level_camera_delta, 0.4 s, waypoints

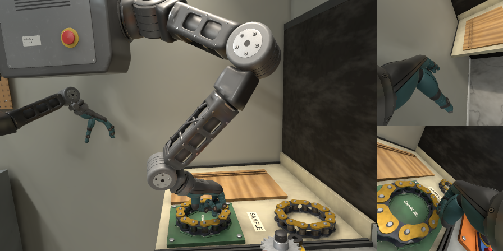R 52 388 683, 23 97 10, 89 -25 39, 0, tips 21 44 81, 17 49 125, 6 44 74, -10 40 66. L -410 247 1131, 1 100 -1, -80 0 -61, 96, tips 15 12 123, 21 -106 124, 4 -106 125, -13 -107 122. Base. Camera 456, -1 18 98, 100 5 0

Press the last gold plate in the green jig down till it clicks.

R534512527500500500500t500500500i500498500m500500500r500500500 L500500501t500500500i500500500m500500500r500500500 B500500500
